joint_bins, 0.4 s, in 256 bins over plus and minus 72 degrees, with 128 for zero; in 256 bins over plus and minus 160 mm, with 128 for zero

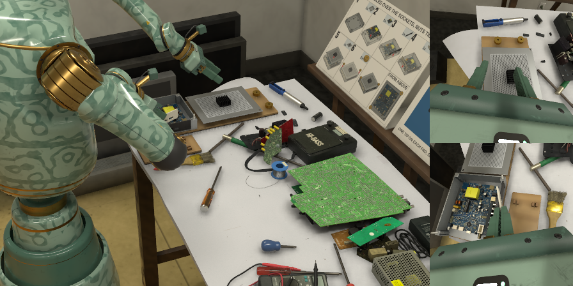R joints 48 5 -90 111 36 -115 -65, 376 90 98, 66 21 -72, 30 -95 0, 2. L joints 95 44 -125 95 23 -32 -79, 616 226 104, 71 -23 -66, -31 -95 0, 51. Torso joints 318. Base. Camera -199 -1526 1159, 35 75 -56, 91 -42 0

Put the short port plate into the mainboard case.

142 134 118 132 128 160 104 0 128 128 128 128 128 128 128 119 128 128 128 128
